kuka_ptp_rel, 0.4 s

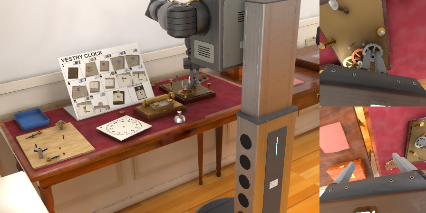R joints 111 53 -111 130 -79 7 165, 412 -336 228, 0 0 -100, 0 100 0, 110. L joints 90 -16 -118 80 -62 5 -23, 449 -80 67, 0 0 -100, -50 -87 0, 14. Torso joints 767. Base. Camera -1063 1053 738, 79 -48 -39, -54 -84 -5

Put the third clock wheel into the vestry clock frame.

L: PTP_REL {A1 -0.19, A2 -0.07, A3 -0.14, A4 -0.22, A5 0.10, A6 -0.06, A7 -0.12}
L: GRIP(0.0)
